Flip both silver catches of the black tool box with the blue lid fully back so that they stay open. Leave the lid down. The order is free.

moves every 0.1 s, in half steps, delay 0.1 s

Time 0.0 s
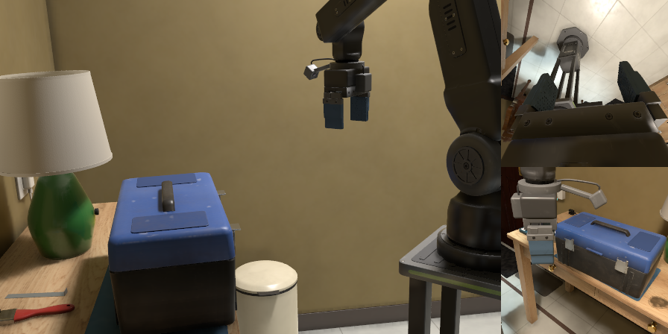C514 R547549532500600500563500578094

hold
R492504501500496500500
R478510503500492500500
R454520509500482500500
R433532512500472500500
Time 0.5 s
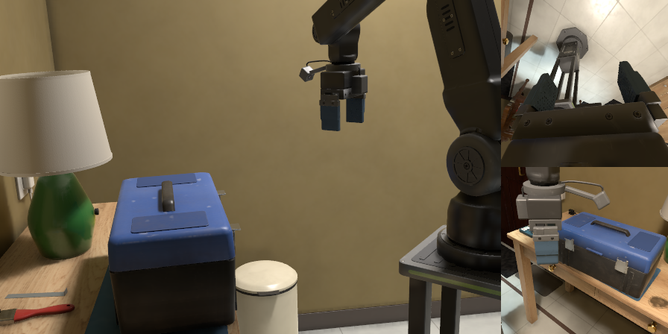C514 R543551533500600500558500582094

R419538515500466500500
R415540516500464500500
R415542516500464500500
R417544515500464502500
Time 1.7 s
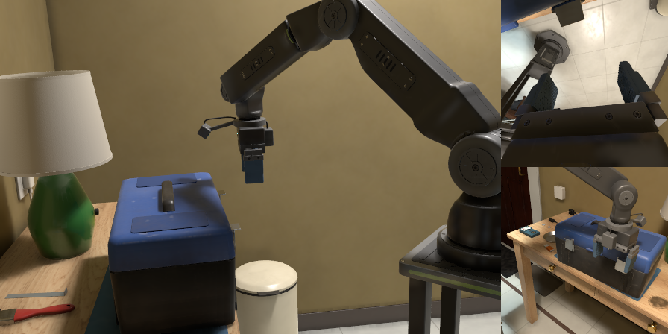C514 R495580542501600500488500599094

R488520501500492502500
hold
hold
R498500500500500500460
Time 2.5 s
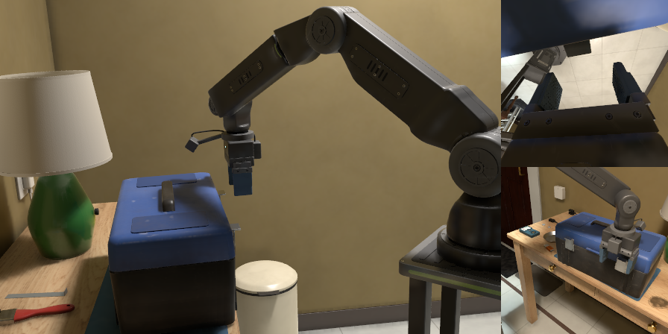C514 R488585541500600500485500599070

R470516494500500500460
R480510497500500500460
R490504499500500500467
hold
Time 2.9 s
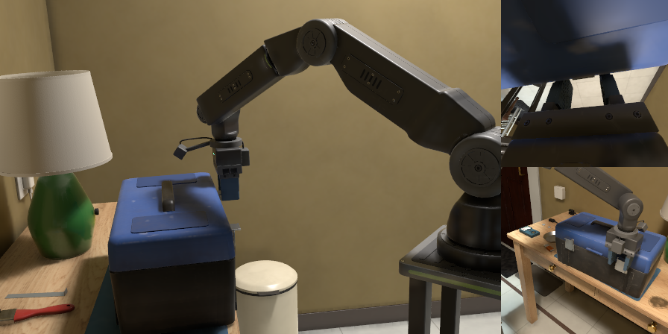C514 R483588540500600500485500599034

hold
hold
R506504500499500510500
R510506501497500522500
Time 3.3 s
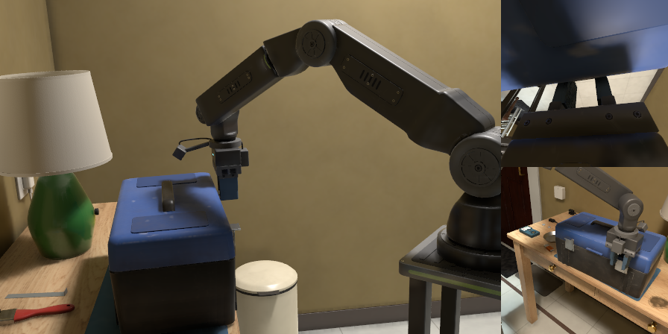C514 R483588540498600499484500599030

R520514503496500532500
R530522504494500532500
R536532506495500522500
R534538504499502510500
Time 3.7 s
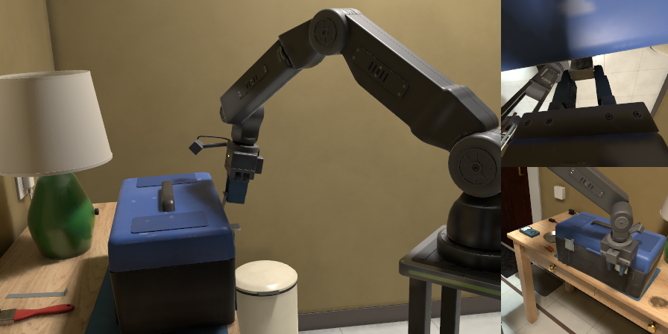C514 R488591541476597496484500599030

R526544502500502502500
R520548501
R510548499
R504544498500500498500
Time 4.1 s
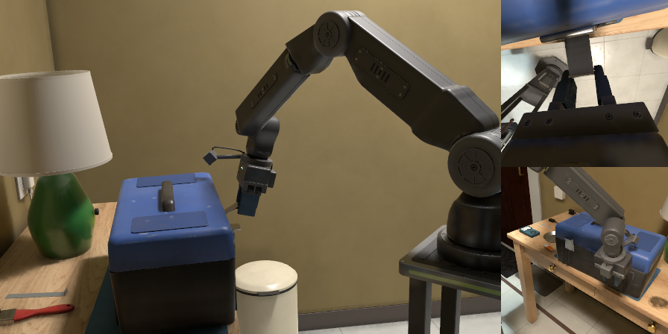C514 R492600542474596496484500599030

R498534498
R496522498
R498514498
hold
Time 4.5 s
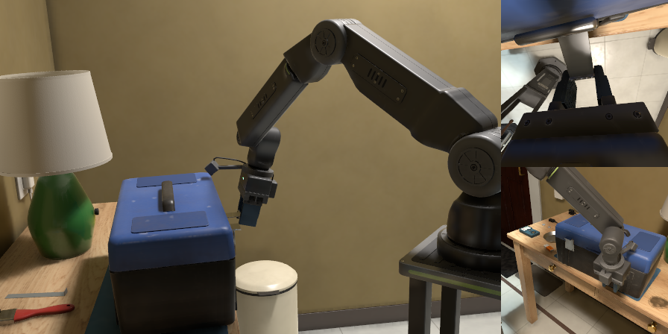C514 R492603542474596496484500599030

hold
R498508498500500498540
R498508498500500498540
R500506498500500498540
R500506498500500498540
R500500500502500500540
R500498500500500500540
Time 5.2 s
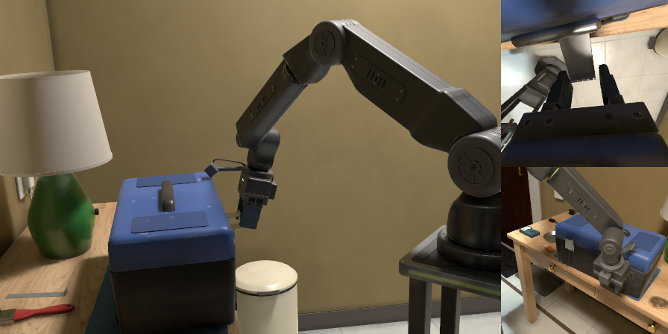C514 R492604541474597496484500599052

R502496500500500500538
R502494502
R506480500502500498500
R509462491502500494500
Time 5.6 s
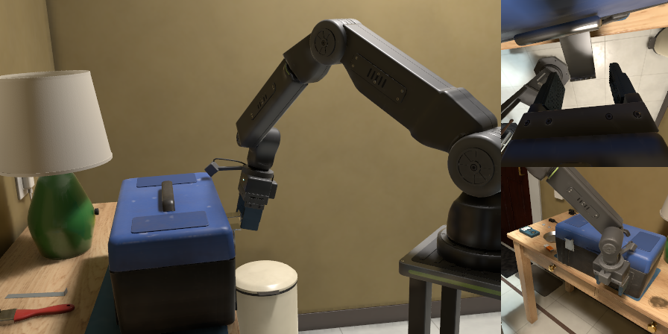C514 R492603541474597496484500599070

R514442467501500492500
R518434443501500490500
R519442419501500488500
R518458405501500486500
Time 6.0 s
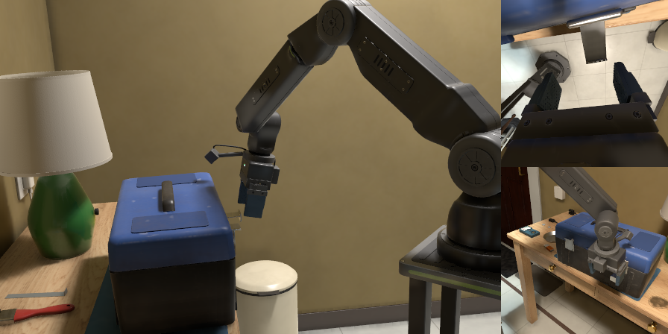C514 R495591533480598497484500599090

R515472397501500486500
R513480393501500488500
R513484393501500488500
R511488393501500488500
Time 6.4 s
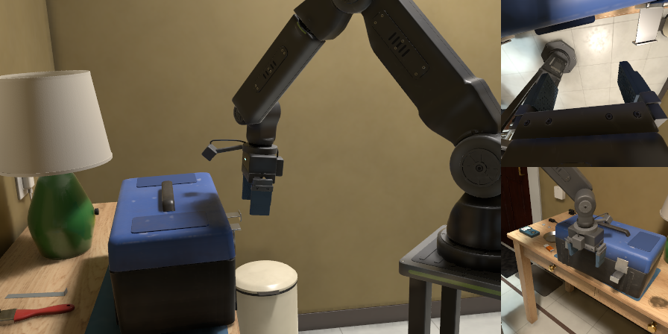C514 R498586511489599499484500599094

R511492395501500486500
R510494401501500488500
R509494425501500492500
R505496454500500494500
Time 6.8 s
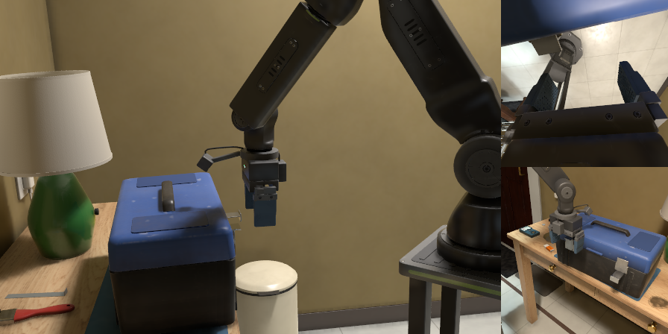C514 R500584490498600500485500599094

R503500480
R500500494
hold
hold
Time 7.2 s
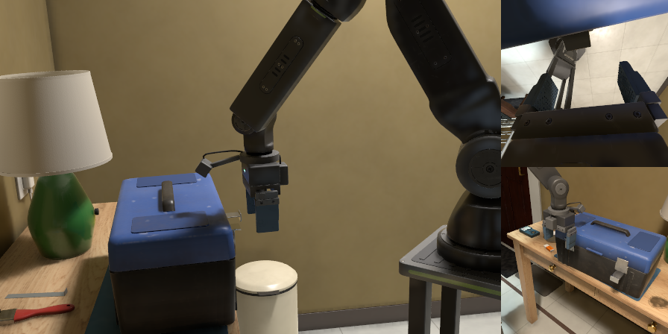C514 R501583486500600500485500599094

hold
R486508499500498500460
R472514496500498500460
R466518494500500500460
R468516494500500500460
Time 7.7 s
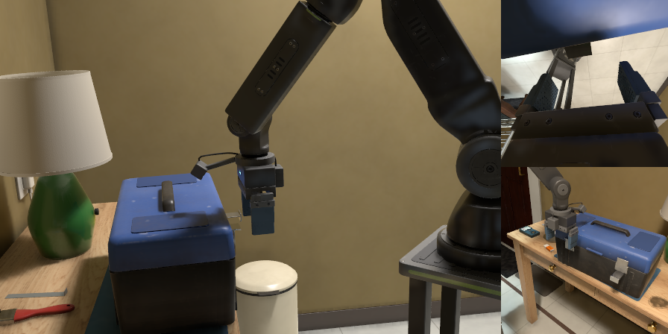C514 R497585486500600500484500599086

R476512496500500500460
R484508497500500500460
R494504498500500500460
R498500500500500502464
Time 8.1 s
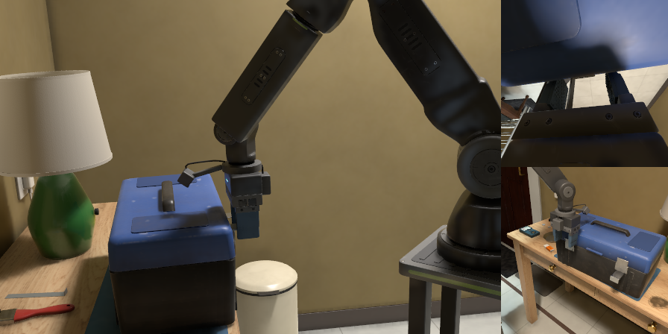C514 R493588485501600500484500599050

hold
hold
hold
hold
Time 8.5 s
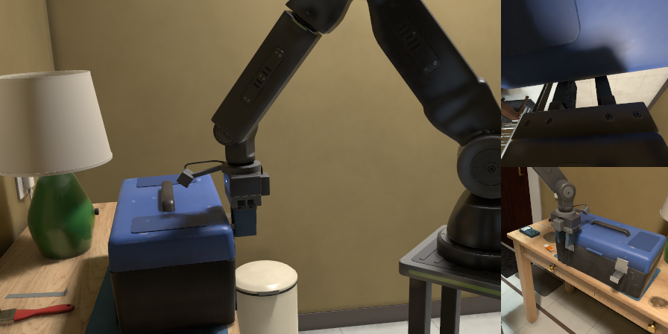C514 R492588485500600500484500599030

hold
R506502500498500506500
R512506501497500512500
R522514503497500518500
R532522504497500518500
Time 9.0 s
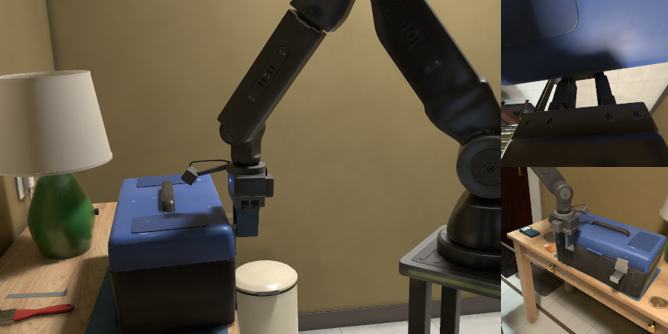C514 R494589485490600498484500599030

R538532506499500512500
R534538504
R528544502
R520548501500500498500
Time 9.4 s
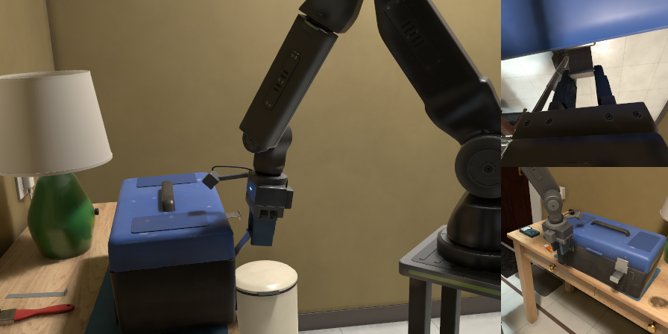C514 R500595486484599498484500599030

R510548499
R502544500
R498532498
R496522498
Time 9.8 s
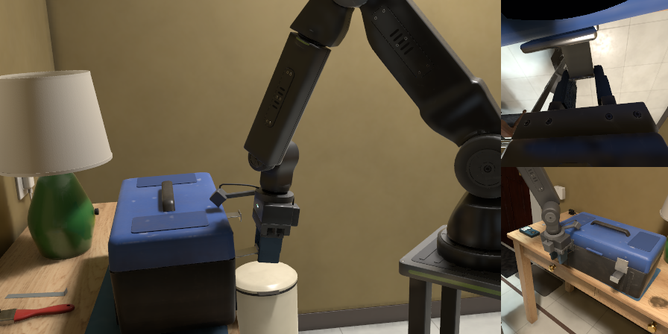C514 R502603487484599497484500599030

R496512498
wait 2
R496508498500500498540
R496508498500500498540
R498508498500498498540
R498506498500498498540
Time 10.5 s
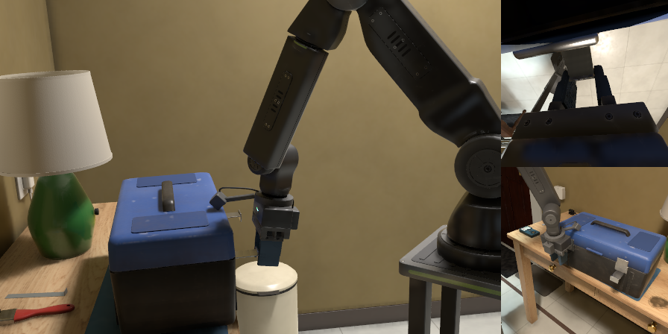C514 R501604486484599497484500599037

R500502500500500500540
R500498500500500500540
R502496500500500500539
R502494500
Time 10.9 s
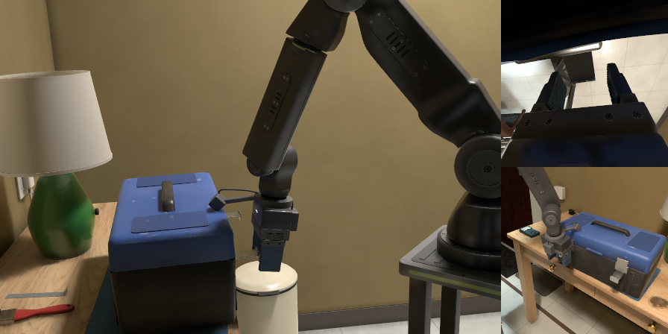C514 R501604486484599497484500599073

R506482502
R508466501
R514442503
R518422503
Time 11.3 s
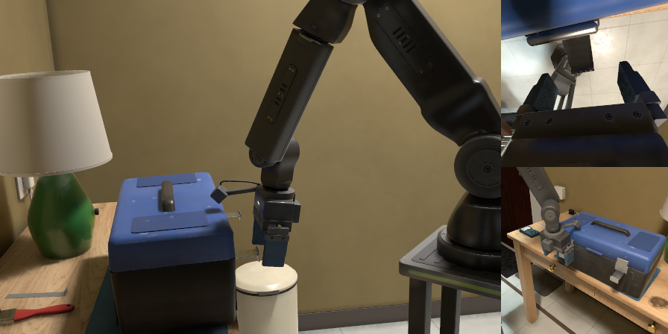C514 R503597487484599497484500599094

R520410503
R520412503
R516434503
R510460503
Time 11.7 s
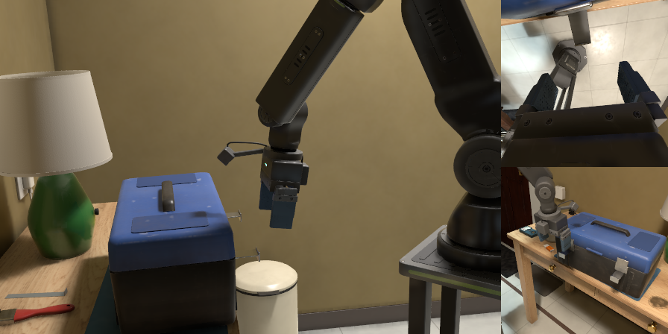C514 R507579487484599497484500599094

R504482502
hold
hold
hold
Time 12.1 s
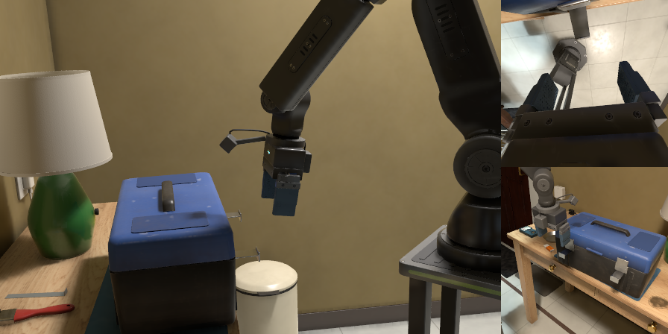C514 R508577487484599497484500599094

hold
hold
hold
hold
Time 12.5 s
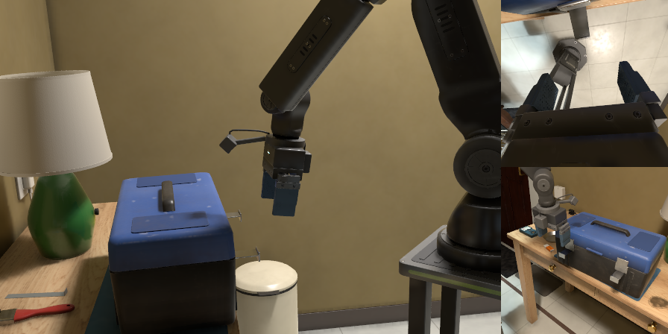C514 R508577487484599497484500599094

hold
hold
hold
hold
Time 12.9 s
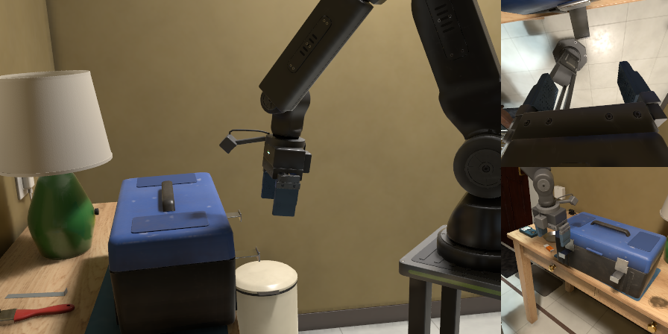C514 R508577487484599497484500599094

done
